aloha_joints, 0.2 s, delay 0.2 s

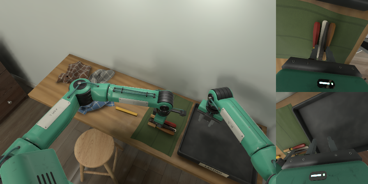R joints 112 41 -118 85 -73 79 -132, 667 -293 105, 0 0 -100, -16 -99 0, 40. L joints 86 4 -89 77 85 -90 -16, 600 -95 36, 0 -1 -100, -100 0 0, 28. Torso joints 576. Base. Camera 133 -191 927, 53 26 -80, 44 -90 0
[1.499, 0.066, -1.546, 1.351, 1.490, -1.566, -0.286, 0.25, 1.947, 0.723, -2.051, 1.487, -1.275, 1.378, -2.310, 0.36, 0.576, 0.000, 0.000, 0.000]

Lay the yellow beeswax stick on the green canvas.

[1.513, 0.070, -1.534, 1.357, 1.500, -1.581, -0.284, 0.25, 1.947, 0.723, -2.051, 1.487, -1.275, 1.378, -2.310, 0.36, 0.576, 0.000, 0.000, 0.000]
